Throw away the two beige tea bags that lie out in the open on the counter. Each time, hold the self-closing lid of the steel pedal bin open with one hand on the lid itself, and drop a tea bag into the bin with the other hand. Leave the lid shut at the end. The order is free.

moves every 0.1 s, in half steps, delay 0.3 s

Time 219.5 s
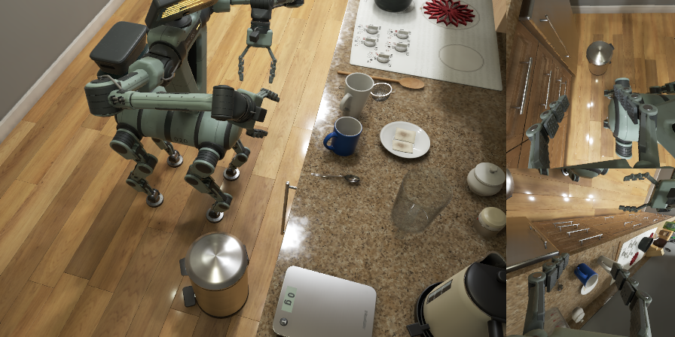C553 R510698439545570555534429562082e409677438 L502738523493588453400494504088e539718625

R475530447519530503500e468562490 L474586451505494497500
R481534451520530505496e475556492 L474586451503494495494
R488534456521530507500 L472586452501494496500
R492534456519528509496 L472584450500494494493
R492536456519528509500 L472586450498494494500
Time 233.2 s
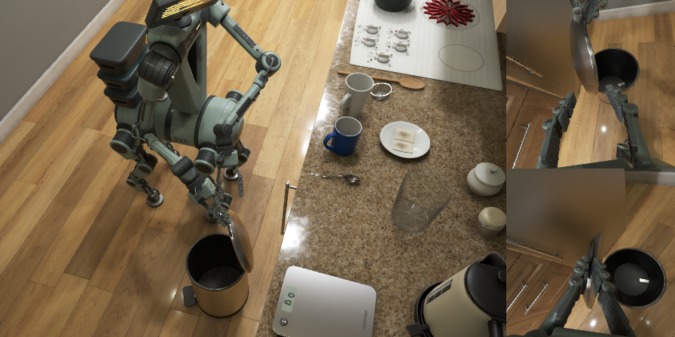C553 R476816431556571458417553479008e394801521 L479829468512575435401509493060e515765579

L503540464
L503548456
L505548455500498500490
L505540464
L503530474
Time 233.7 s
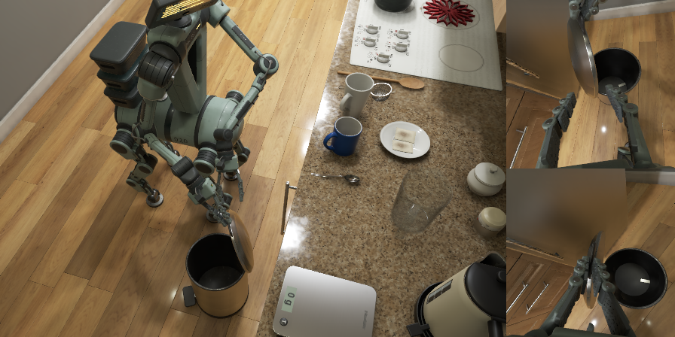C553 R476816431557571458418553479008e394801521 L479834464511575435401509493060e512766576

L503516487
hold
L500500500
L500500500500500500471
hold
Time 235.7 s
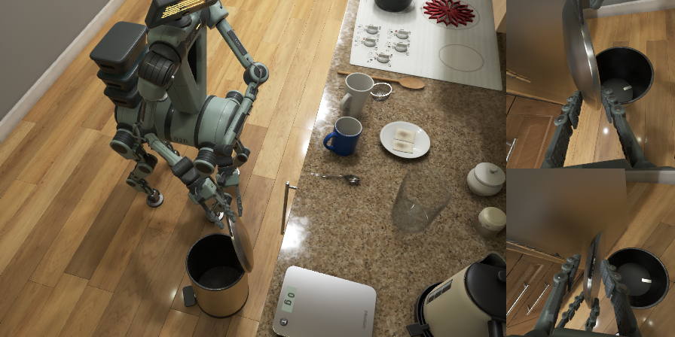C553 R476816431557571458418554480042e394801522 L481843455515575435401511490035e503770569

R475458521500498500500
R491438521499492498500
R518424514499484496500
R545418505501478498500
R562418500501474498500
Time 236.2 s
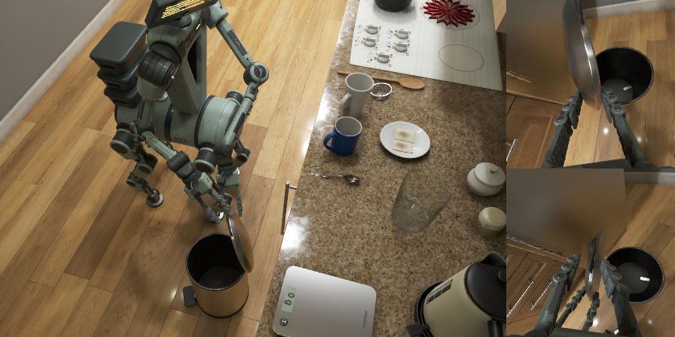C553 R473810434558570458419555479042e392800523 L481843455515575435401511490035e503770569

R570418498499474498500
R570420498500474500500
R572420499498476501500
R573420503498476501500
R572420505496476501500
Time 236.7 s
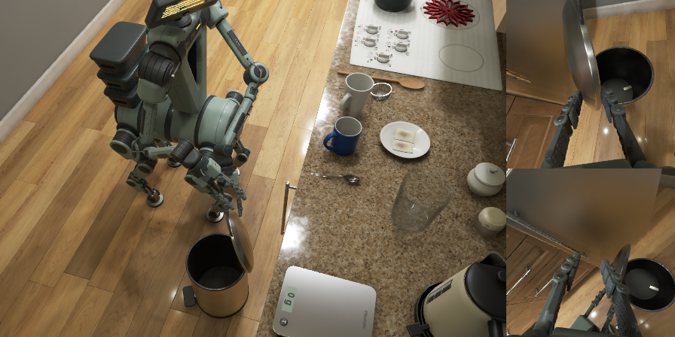C553 R488787435567569472426556462042e397801499 L481843455515575435401511490035e503770569

R569420504496478501500e548442386
R568420507496478501500e538426386
R566418507494478502500e535412391
R564414506492478502500e543410406
R559410505492478502500e557416427
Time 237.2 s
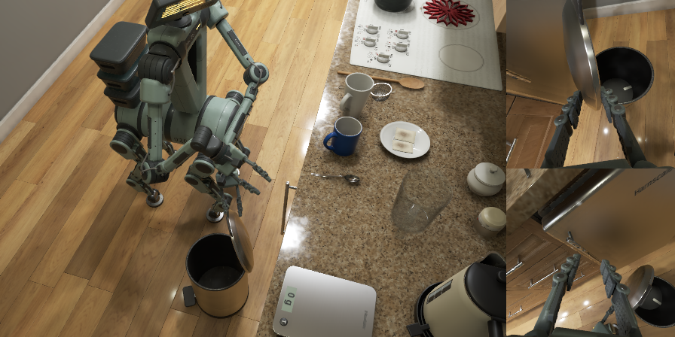C553 R509763436570570487436553444042e416786459 L481843455515575435401511490035e503770569

R555408506493480498500e547412438
R552406509493478496500e534408443
R552406509492478494500
R556406508491478490500
R562412508491478490500
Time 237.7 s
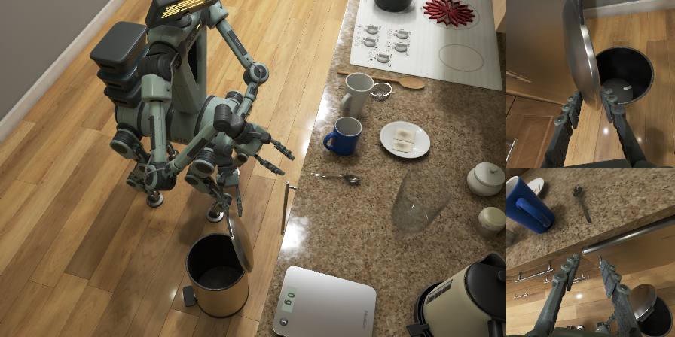C553 R524740438570571494446547430042e427765440 L481843455515575435401511490035e503770569

R570418508489478490500e583452502
R583428509488478493500e592454512
R591442507484482496500e592452519
R600454508481486499500
R605466511480486501500
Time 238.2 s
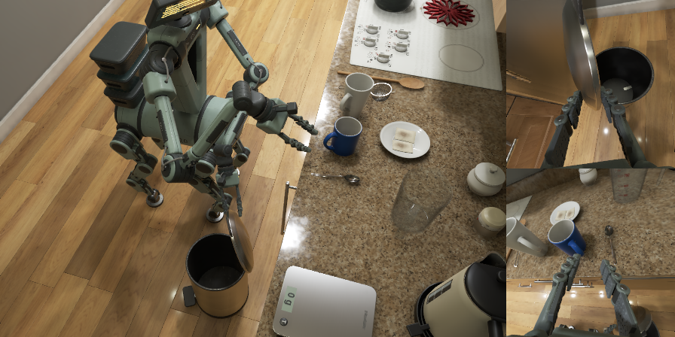C553 R541716439573568502464541416042e445745434 L481843455515575435401511490035e503770569

R608480516479488506500
R609494520479490508500
R607510527478490510500
R603524530478490512500
R601538535480490512500
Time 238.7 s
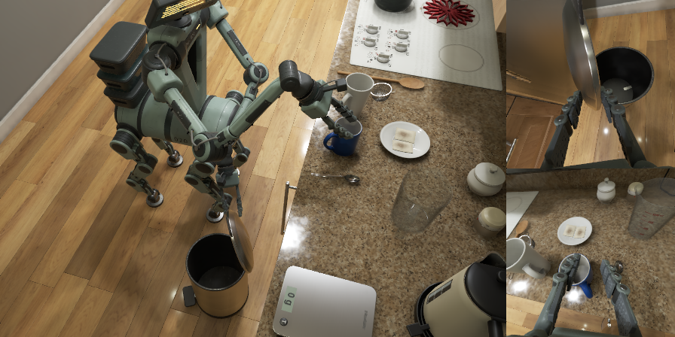C553 R568706442569572500475525406042e469729441 L481843455515575435401511490035e503770569

R595548537480492510500
R588552536480492510500
R582552536479492508500
R568546531483494505500
R552536525486494502500
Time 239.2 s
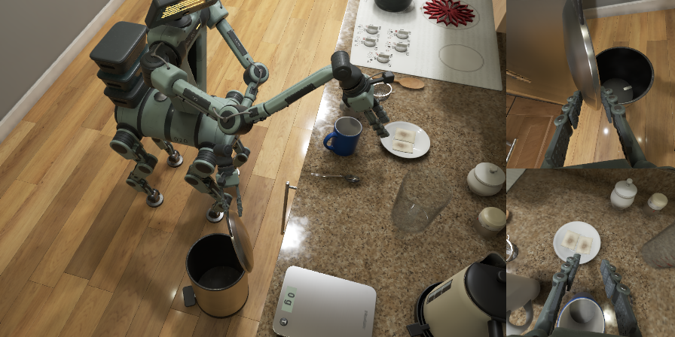C553 R594715449560580492481504402042e488717457 L481843455515575435401511490035e503770569

R531520516491496498500
R513508509495498497500
hold
hold
R503502503
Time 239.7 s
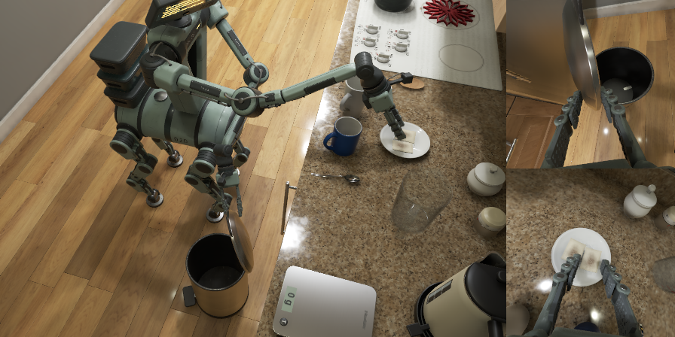C553 R608723455557581484485491401042e497712470 L481843455515575435401511490035e503770569

hold
R503502503
hold
hold
hold
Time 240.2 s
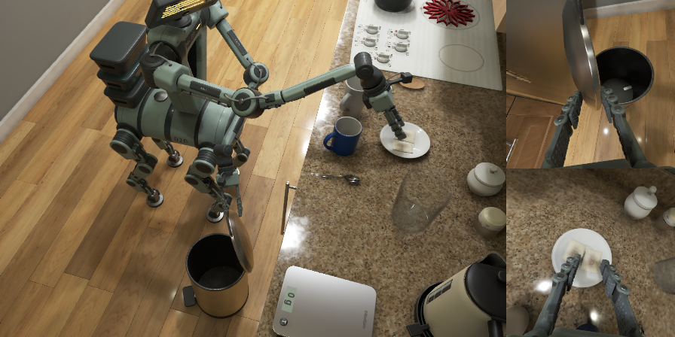C553 R608724455557580484486491401042e497713470 L481843455515575435401511490035e503770569

R510522491
R518542483
R518548481
R517542485499500498500
R514534490
R511526495500500500460
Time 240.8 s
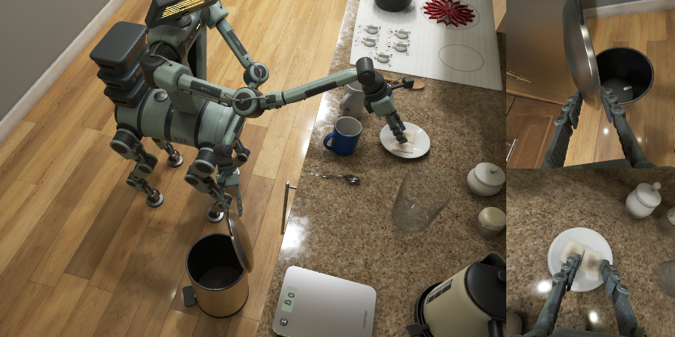C553 R610729453557580484486491401042e498714471 L481843455515575435401511490035e503770569

R506514498500500500460
R505514497500500500490
R503516497502500499490
R502516499502500501490
R502516499501500502490
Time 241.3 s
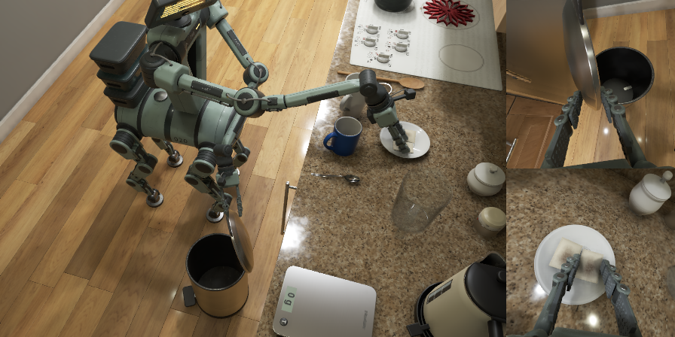C553 R613735451558580484486491401042e499716472 L481843455515575435401511489035e503770569

R502516499501500502490
R501518498503500503490
R501518498503500503490
R500516494501502502490
R500516492501502502490
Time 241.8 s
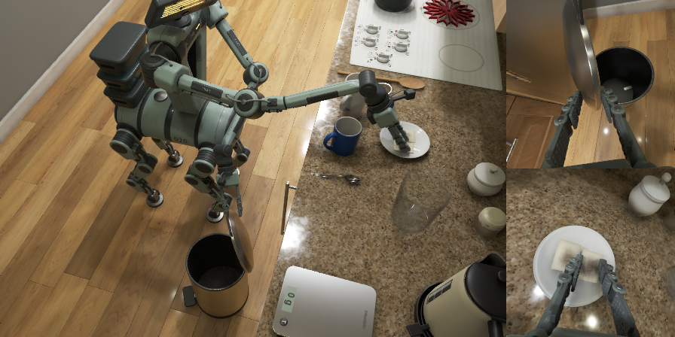C553 R613735451559579484486490402031e499716472 L481843455515575435401511489035e503770569

R498514494501500502492
R499514498499500502495
hold
R497506497
R487482499e499498496
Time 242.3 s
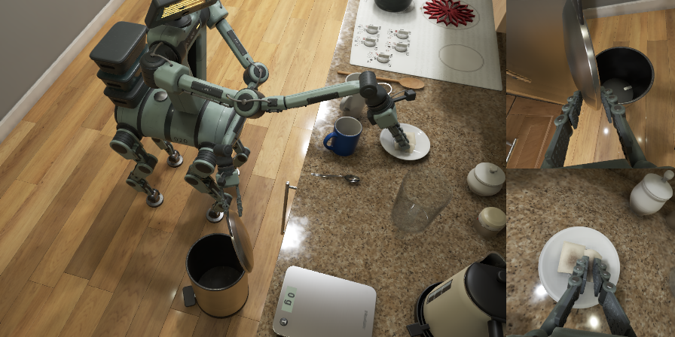C553 R614736452559579485486492401007e499716472 L481843455515575435401511489035e503770569

R474454503502500501500e494494487
R460424507508500498500
R448414506513502494500
R434414501523502492500
R425420499530502490500
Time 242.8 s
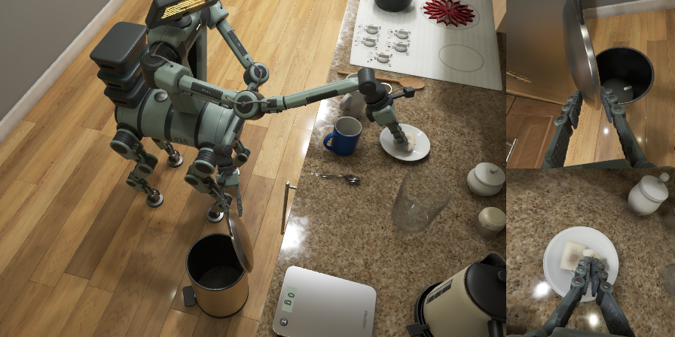C553 R611731452558580485486492401003e498716471 L481843455515575435401511489035e503770569

R422428496532504489500
R429442496530504490500
R456468497519502495500
R485490498
hold
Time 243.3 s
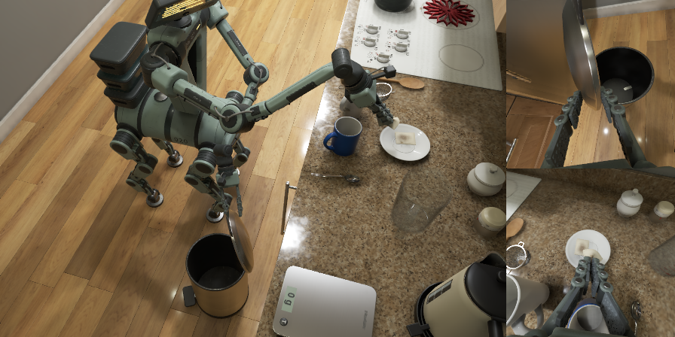C553 R593709452565576500483514402003e488717457 L481843455515575435401511489035e503770569

R500500500
hold
hold
hold
R499500498
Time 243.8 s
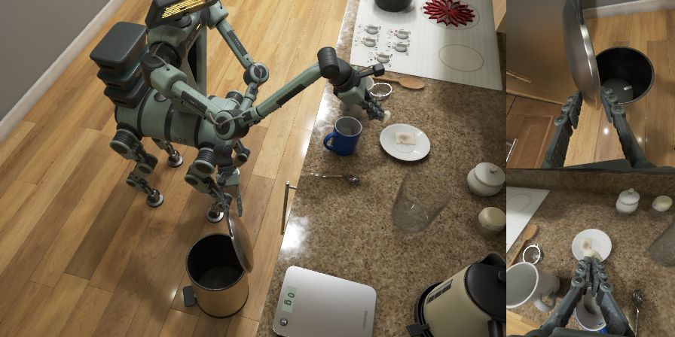C553 R587705452567574506483523404003e485719453 L481843455515575435401511489035e503770569

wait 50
R464484495512504497500e486516485 Le505496503
R424466494525508493500e467532470
R401468487529510494500
R399484486528512497500
R398504482525514500500e426534448
R395518481522514504500e405524441
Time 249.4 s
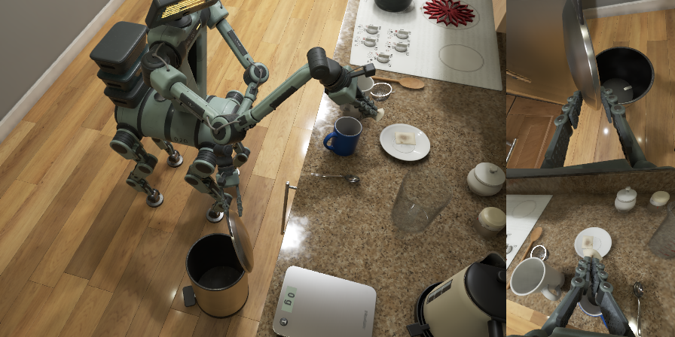C553 R579701451569571510481532407003e481722450 L481843455515575435401511489035e503770569

R399534480517514508500e399522447
R405548478513514509500e400532459
R411562478511514511500
R417568477510514514500
R421574478506514515500
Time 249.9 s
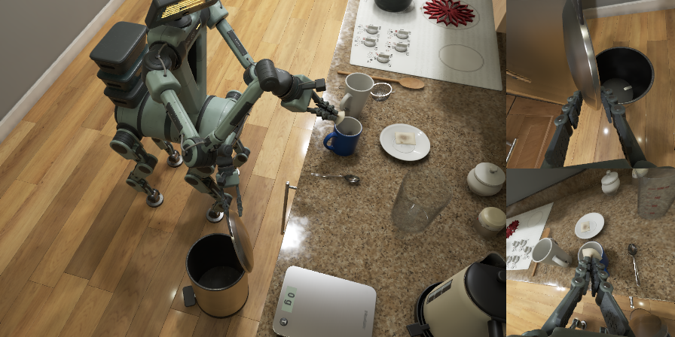C553 R550702446572568515469550419003e459731436 L481843455515575435401511489035e503770569

R425580477502514516500
R430582478500514516500e407514494
R434584478500514516500
R441584481500514516500
R443584480498512517500e443532513
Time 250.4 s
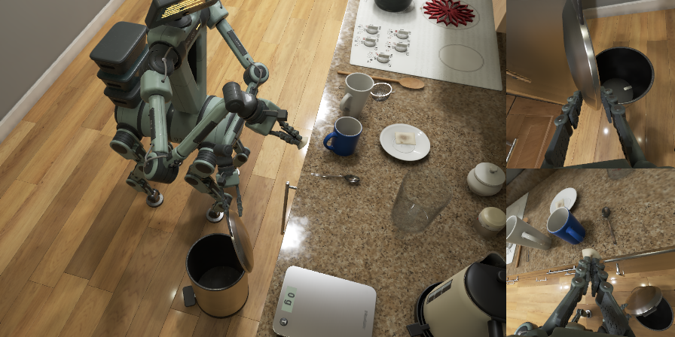C553 R528721440566574509452551429003e431739430 L481843455515575435401511489035e503770569

R443588480496512518500e460552521
R440592479497514519500e466558526
R442592478497514519500e464554528
R444592478495512520500e449532524
R442592476495512518500e443524526
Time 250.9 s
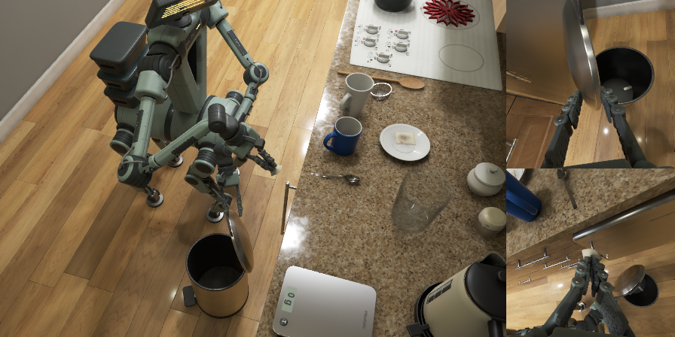C553 R511745435556583500437543435003e411749433 L481843455515575435401511489035e503770569

R440592477495512518500
R437590475495512518500
R436586476495514518500
R434584476493514519500
R432582477492512517500
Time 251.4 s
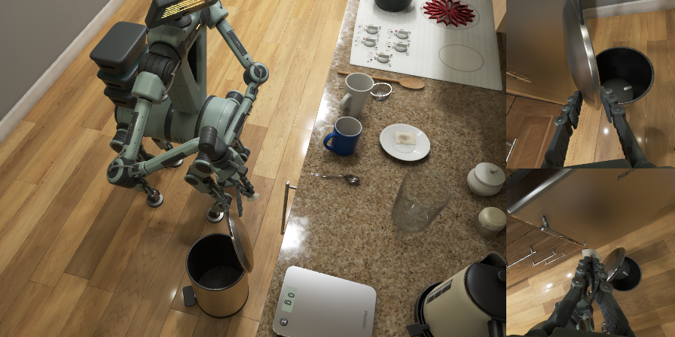C553 R495770428542590491424530443003e398761441 L481843455515575435401511489035e503770569

R429580476493510514500
R429580474493510514500
R433582475490508511500
R437584480491506506500
R449592487494504502500
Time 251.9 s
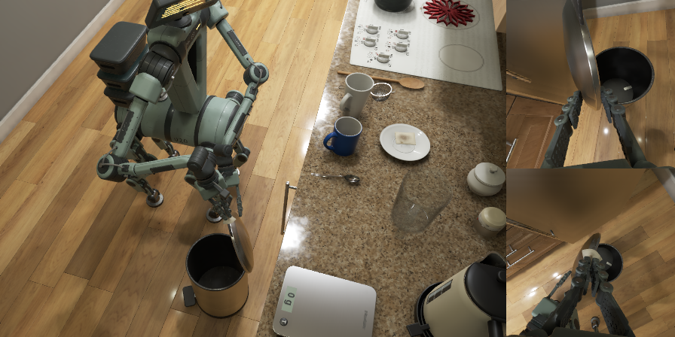C553 R476793421527595481414514451003e384770454 L481843455515575435401511489035e503770569

R467600492
R482606501499502498500
R493606506501504498500
R498608509
R503606510502502499500
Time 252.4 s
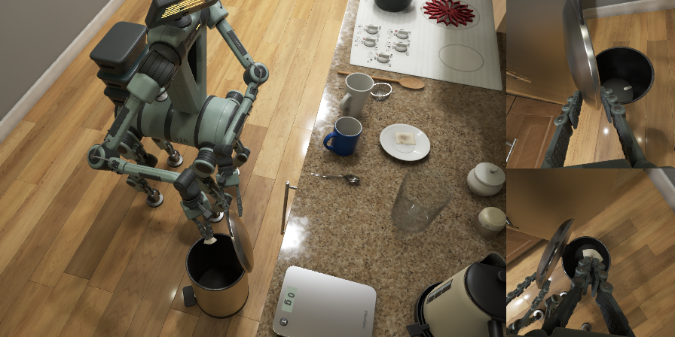C553 R460818416521594475411508454003e372775469 L481843455515575435401511489035e503770569

R501604510502500499500
R499600513501498502500
R499586513
R500566508498498501539
R502538506
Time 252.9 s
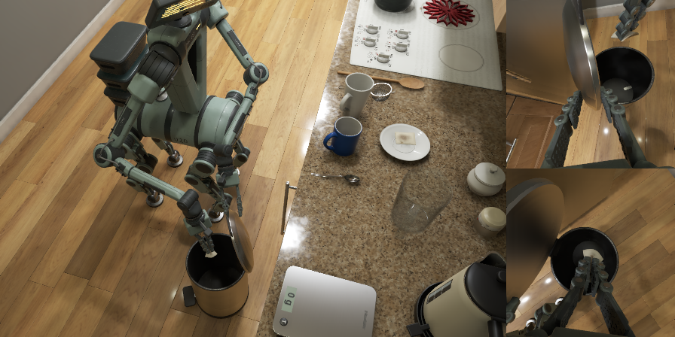C553 R459848418521595476411509456003e374782477 L481843455515575435401511489035e503770569

R501514504500498500500
hold
hold
hold
hold
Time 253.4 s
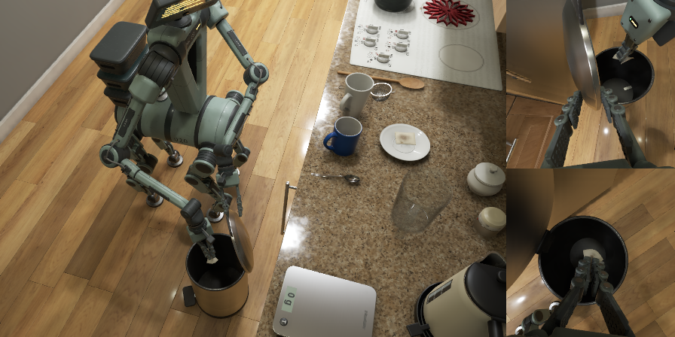C553 R459863421521595476411508455004e377786480 L481843455515575435401511489035e503770569

hold
hold
hold
hold
hold
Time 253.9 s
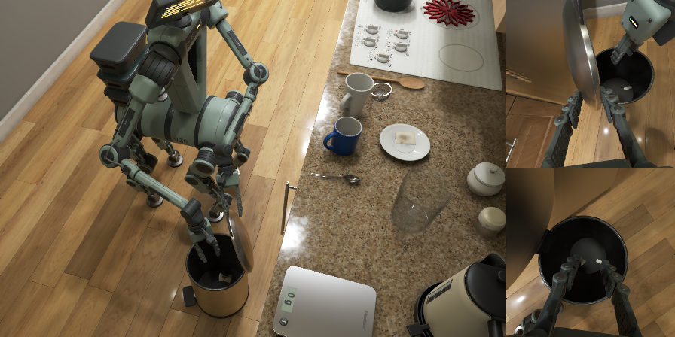C553 R459863420521595476411508454042e377786480 L481843455515575435401511489035e503770569

hold
hold
hold
R499464488495502505500
R499426473490506509500
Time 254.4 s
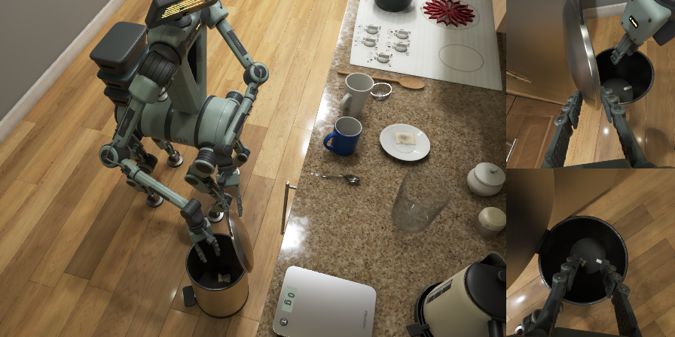C553 R459863420521595476411508454042e377786480 L481843455515575435401511489035e503770569

R499406467488506509500
R497402466488506509500
R498398463488508509500
R503396464488508509500
R512396468489506507500
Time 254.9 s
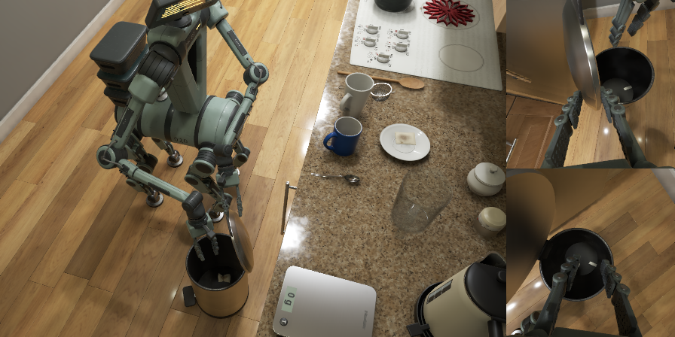C553 R459847415514594468410499457042e376783477 L481843455515575435401511489035e503770569

R522398475493506504500
R538402488499506504500e532460427
R555408498505502503500e538438409
R566416507508498500500e545436415
R572420514510494497500e548434423
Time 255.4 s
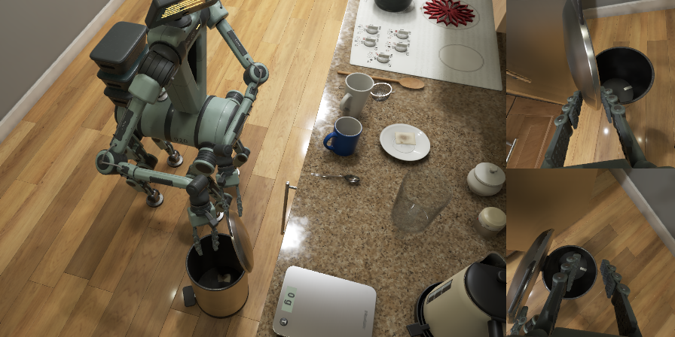C553 R462818407506591459407490464042e379777465 L481843455515575435401511489035e503770569

R573422518511490493500e548432433
R572422522510488491500
R572420522508486490500
R570418521508486490500
R567414519507484488500
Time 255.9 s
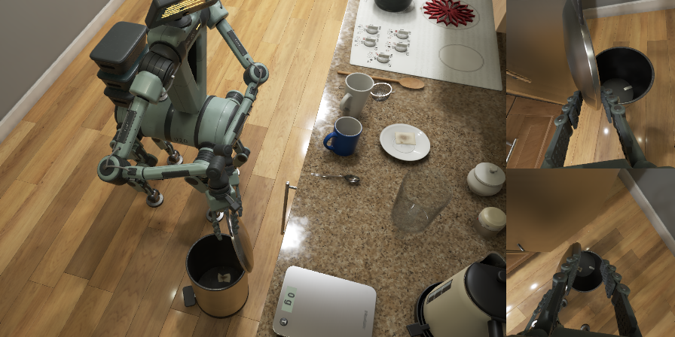C553 R483793411511594467410496458042e394757440 L481843455515575435401511489035e503770569

R567414519507484486500
R565412520507484486500
R563410518507482486500e547464481
R563410518506482484500e555482487
R565410518506482484500e562492492 Le510490497
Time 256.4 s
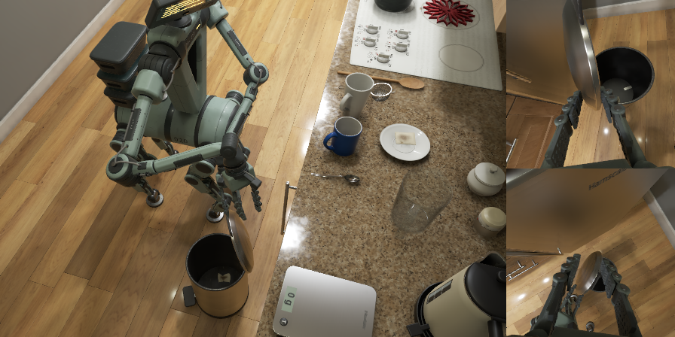C553 R499771416523594474416506447042e405746433 L481843455515575435401511489035e503770569

R565410518504480484500e564486493
R565412520502480485500e562474494
R565414520502482485500e565474497
R567416519502482483500e566476501
R570418522502480483500e568476505
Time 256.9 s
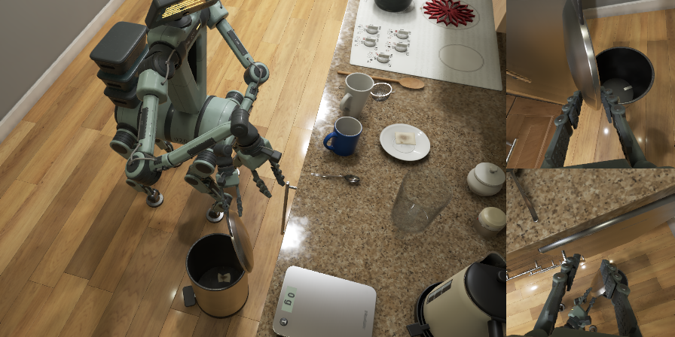C553 R517746421539591484428519433042e421739429 L481843455515575435401511489035e503770569

R573422524500480485500e573474509
R578426527498480486500e569462510
R580432528498480484500e566462513
R584438529496480485500e572474522
R589448532494478487500
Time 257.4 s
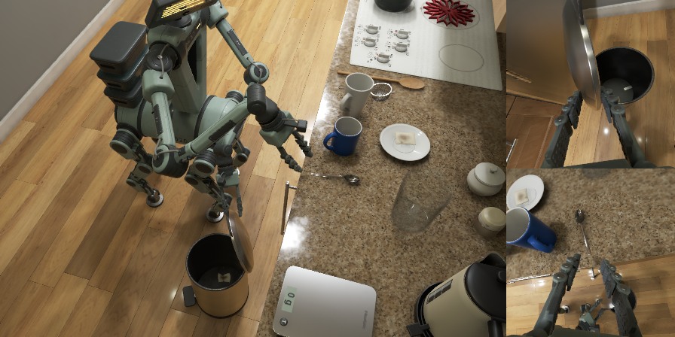C553 R536723427552585494445528422042e442732430 L481843455515575435401511489035e503769569

R595460537493478489500
R597470538492480488500
R600484539491482490500
R600498539488482493500
R601512543488482493500
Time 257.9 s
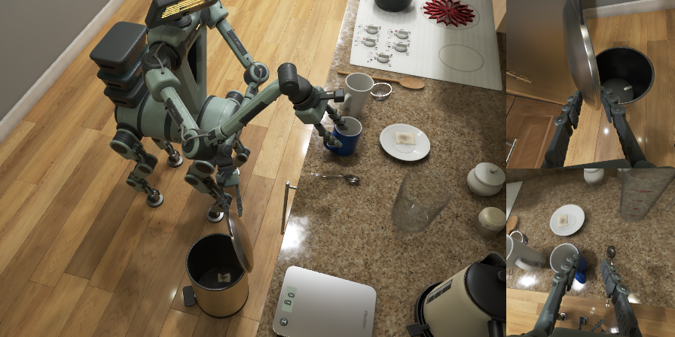C553 R561708437561579503466530411042e463722437 L481843455515575435401511489035e503770568

R598526542486484493500
R596538540484486496500
R591548540485488498500
R585554537485490498500
R578558535485492500500
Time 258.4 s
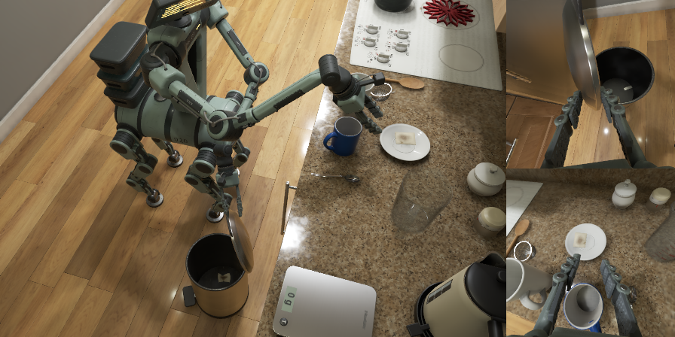C553 R588709449564576505483520404042e481716449 L481843455515575435401511489035e503770568

R564554528487494499500
R547544522491494498500
R525526510496498499500
hold
R499504498
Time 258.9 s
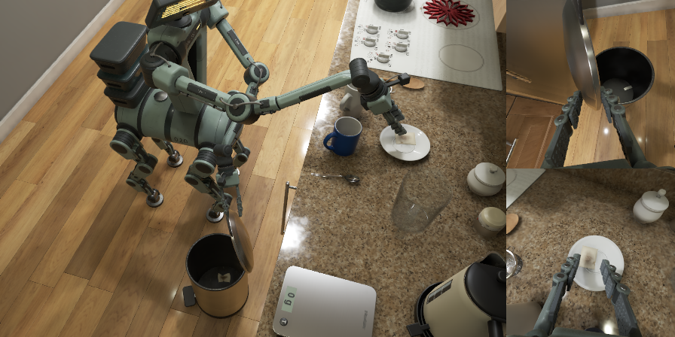C553 R609723458564577501492508401042e493713464 L481843455515575435401511489035e503770568

hold
R502506499
R511522501
R517540502
R521546501502500499500
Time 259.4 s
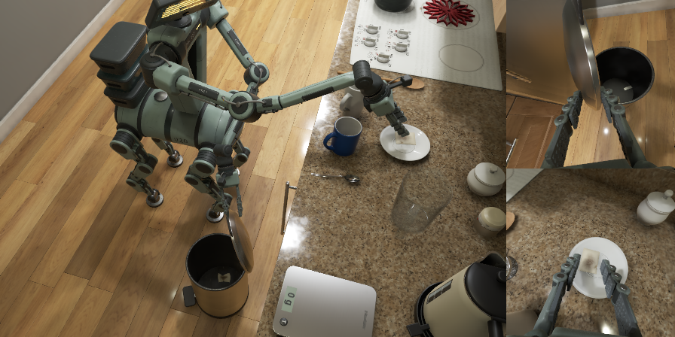C553 R611725459564577500493506400042e495714467 L481843455515575435401511489035e503770569

R519540501
R515530502
R511522501500500500460
R506514498500500500460
R504516499501500502490
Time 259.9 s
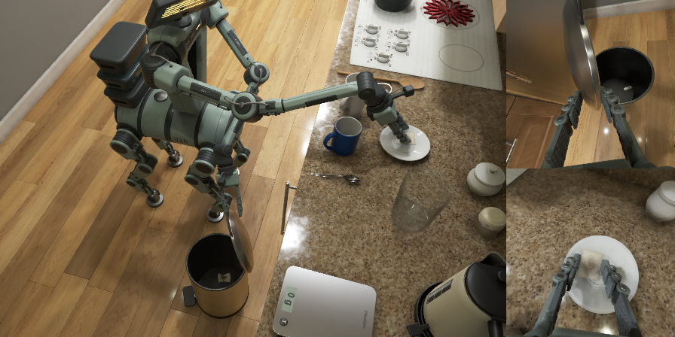C553 R615734460564577501493507401042e497717469 L481843455515575435401511489035e503770569

R504516499501500502490
R504516499499500502490
R504518499499500502490
R501518498501500502490
R501518498501500502490
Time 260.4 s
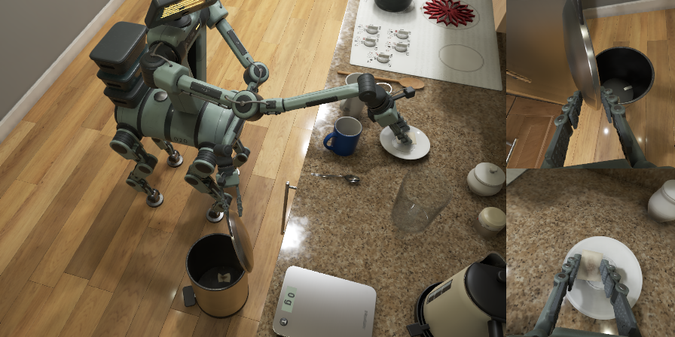C553 R616735460565576502493508401035e498717470 L481843455515575435401511489035e503770568

R501518498499500502490
hold
R501518498499502502490
R501516498499502502490
R501516498499500502491
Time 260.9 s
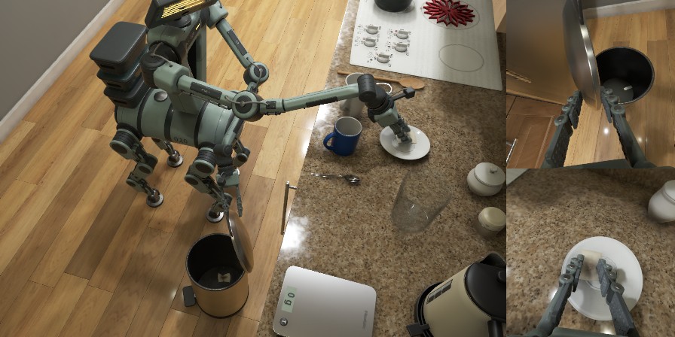C553 R617735460565576502493508401024e498717470 L481843455515575435401511489035e503770568

R501514498501500502493
R498508501501500504495
R486484502
R473454499
R457426493504502499500
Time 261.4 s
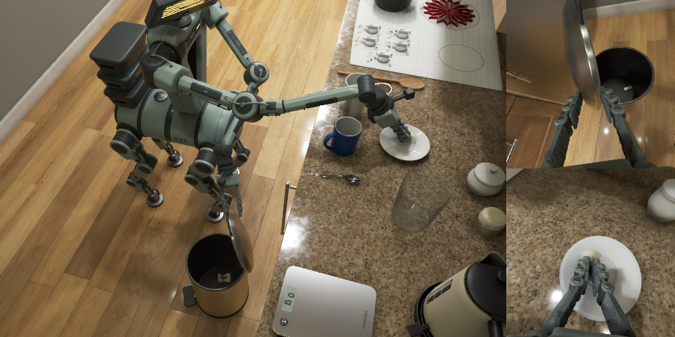C553 R617736460564577501493507401002e498717470 L481843455515575435401511489035e503770569

R444416490508504500500e474490464
R431420483515508500500
R423428477516512500500
R420436474516514500500
R428446478517512502500
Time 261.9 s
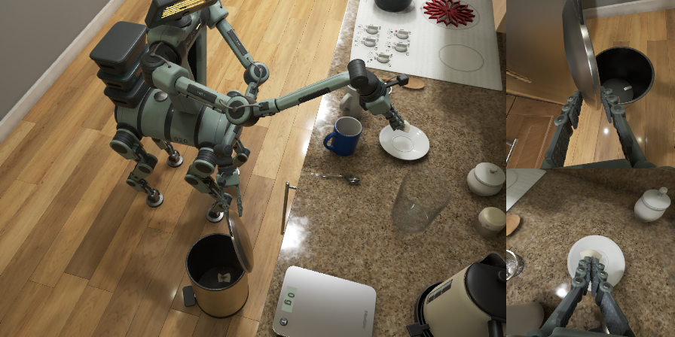C553 R603718458564576503489513401002e491715461 L481843455515575435401511489035e503769569

R457468487511508501500
R486490495
R500502500 L494502500
hold
hold
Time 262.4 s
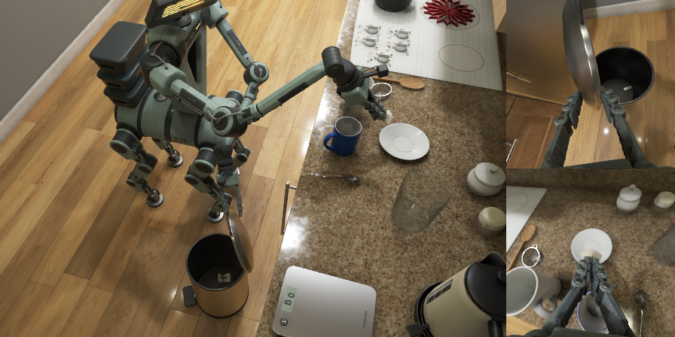C553 R589706453565575505480523405002e484715452 L481843455515575435401511489035e503769569

hold
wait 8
R467482499514498492500
R431466498527498484500
R409464491530498481500
R403474493531498485500 L494502500
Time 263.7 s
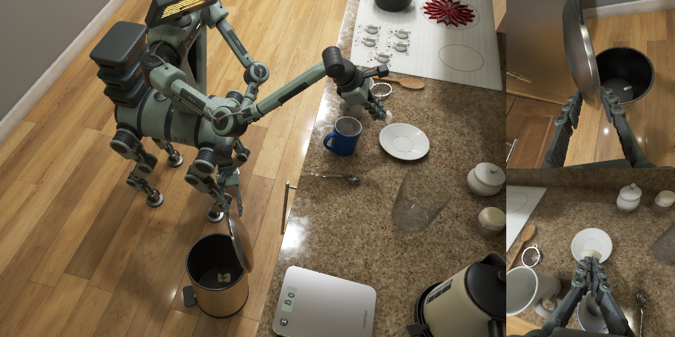C553 R589706453565576505480523405002e484714452 L481843455515575435401511489035e503769569

R397488488528500488500
R394502485525502491500e416552458
R396518484522502498500e412552466
R402532483517504502500e405542470
R406544480512506505500e400536475
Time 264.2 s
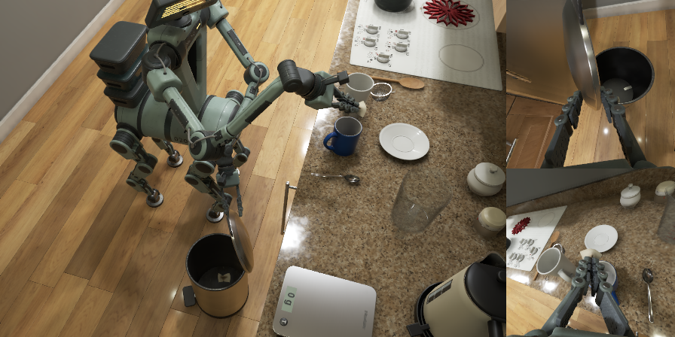C553 R565699451576561523486550414002e465727438 L481843455515575435401511489035e503769569

R409554479509506510500
R418562479506506513500
R424566479502506514500
R431566481498508515500e408510498
R435566482498508515500e431518506
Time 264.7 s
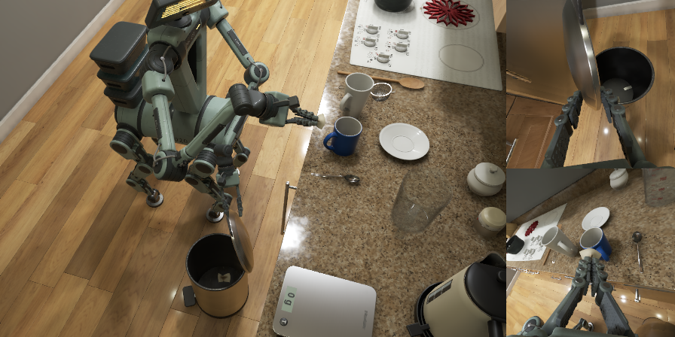C553 R538709446577558527481561423002e437739430 L481843455515575435401511489035e504770569

R437572482496506518500e447532512
R438578479495508520500e461544517
R438582479493508521500
R438586477493508521500
R440588477492510523500
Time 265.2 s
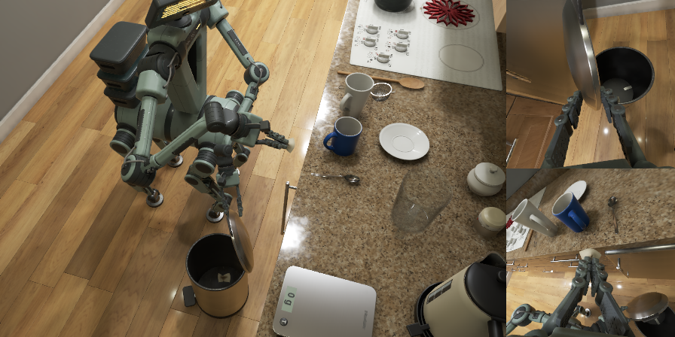C553 R519727441571567521468558425002e415745431 L481843455515575435401511489035e503770569

R442590476490510523500
R442592476490510523500e452528528
R442592476490510523500e440514524
R442590476490510523500e447516527
R442588478490510523500e456524530
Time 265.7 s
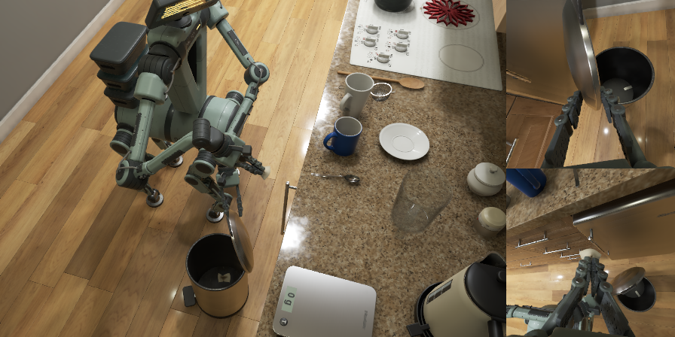C553 R502750435559580510452545425002e405760439 L481843455515575435401511489035e504770569

R440588477489510522500e457524534
R440586477489510520500
R438586477489510520500
R438582477489510520500
R436582478490510517500
